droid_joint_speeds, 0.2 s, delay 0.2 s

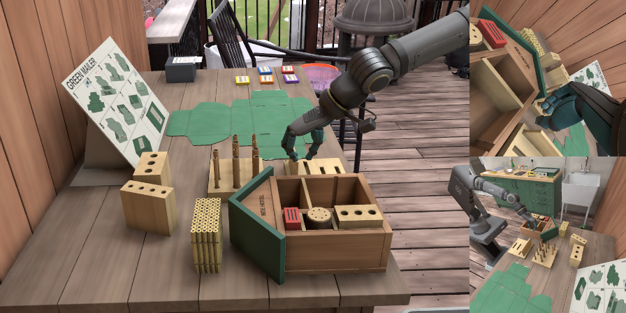R joints -23 19 -14 93 -23 34 23, 577 53 971, 1 -22 -98, 100 -1 2, 15, tips 13 25 105, 18 53 105, 3 53 105. Torso joints 484. Base. Camera 706 812 1400, 1 -87 -49, -100 1 -3

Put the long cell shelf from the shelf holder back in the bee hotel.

[0.89, 0.12, 0.42, 0.01, 0.98, -0.10, -1.16, 0.82, 0.000, 0.000, 0.000, 0.000, 0.000, 0.000, 0.000, 0.000, 0.000, 0.000, 0.000, 0.000, 0.00]
